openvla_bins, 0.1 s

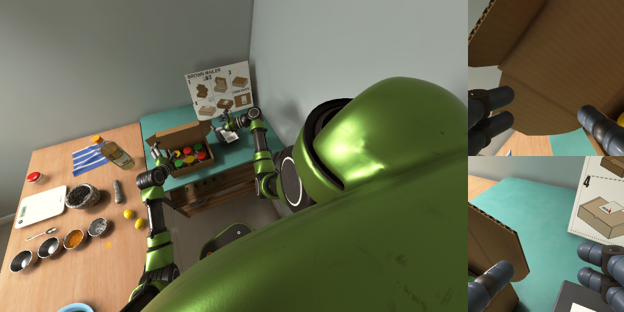R -99 -186 896, -73 -20 65, 57 -71 42, 51, tips 0 -35 146, 12 34 147, -12 33 146. L -352 -39 797, -34 -70 63, 57 38 73, 52, tips 0 35 146, 12 -34 146, -12 -34 147. Base. Camera 1654, 0 -50 -87

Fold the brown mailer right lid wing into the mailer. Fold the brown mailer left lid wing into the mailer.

128 128 128 128 128 128 105 128 128 128 128 128 128 128 128 128 120 130 128 126 143 123 106 128 128 128 128 128 128 128 128 128 128 128 128
